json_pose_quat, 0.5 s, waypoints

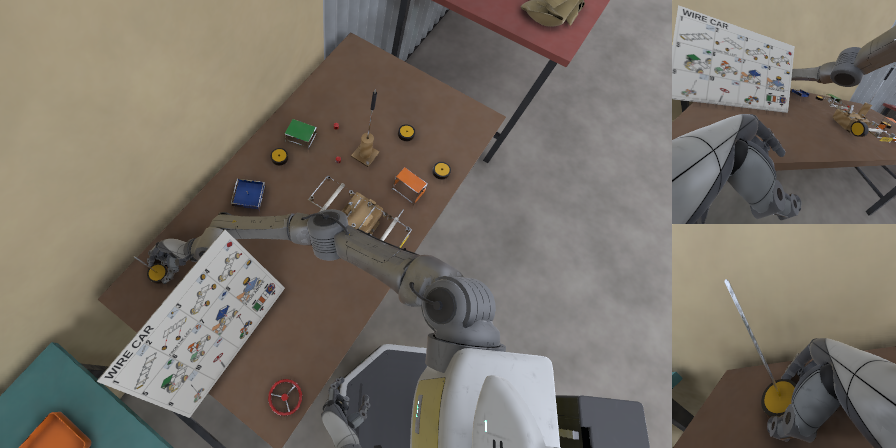R 851 -342 19, 48 59 -65, 76 -65 -3, 33, tips 13 16 134, 17 83 135, 7 47 76, -11 43 68. L 249 -76 72, -34 -68 -64, -89 45 0, 39, tips 12 -13 134, 16 -88 135, 7 -47 80, -11 -43 72. Base. Camera 308 -69 1204, 3 -38 -93, -99 -10 1
{"right": {"position": [0.851, -0.342, 0.019], "rotation": [0.186, -0.830, -0.373, -0.372], "gripper": 0.033, "thumb": [0.013, 0.016, 0.134], "index": [0.017, 0.083, 0.135], "middle": [0.007, 0.047, 0.076], "ring": [-0.011, 0.043, 0.068]}, "left": {"position": [0.249, -0.076, 0.072], "rotation": [0.359, 0.477, -0.771, 0.221], "gripper": 0.039, "thumb": [0.012, -0.013, 0.134], "index": [0.016, -0.088, 0.135], "middle": [0.007, -0.047, 0.080], "ring": [-0.011, -0.043, 0.072]}, "base": [0.000, 0.000, 0.000]}

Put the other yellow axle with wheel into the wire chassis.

{"right": {"position": [0.849, -0.343, 0.033], "rotation": [0.189, -0.834, -0.369, -0.365], "gripper": 0.018, "thumb": [0.016, 0.048, 0.126], "index": [0.020, 0.052, 0.127], "middle": [0.007, 0.047, 0.070], "ring": [-0.011, 0.045, 0.062]}, "left": {"position": [0.249, -0.061, 0.073], "thumb": [0.013, -0.013, 0.134], "index": [0.016, -0.089, 0.135], "ring": [-0.011, -0.044, 0.071]}}
